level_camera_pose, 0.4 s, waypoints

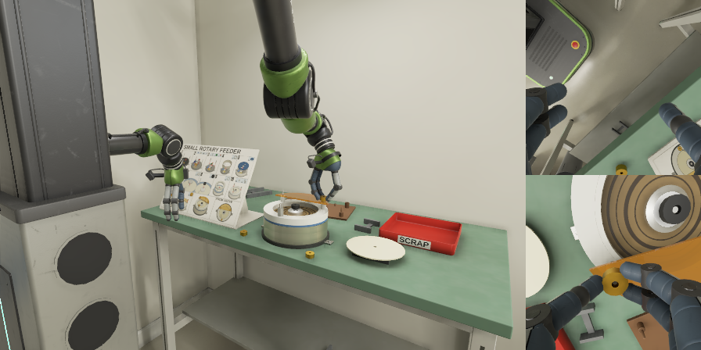R 195 272 974, -5 100 3, -68 -6 73, 14, tips 0 -17 145, 12 15 146, -12 15 146. L -272 306 943, 0 100 0, 0 0 100, 88, tips 0 53 146, 12 -52 147, -12 -52 147. Base. Camera 409, 0 20 98, 100 1 0
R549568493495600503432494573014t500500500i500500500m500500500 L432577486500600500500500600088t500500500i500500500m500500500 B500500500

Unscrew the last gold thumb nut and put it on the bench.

R549568494495600498403495478000t500509496i500492497m500494498 L432577486500600500500500600089
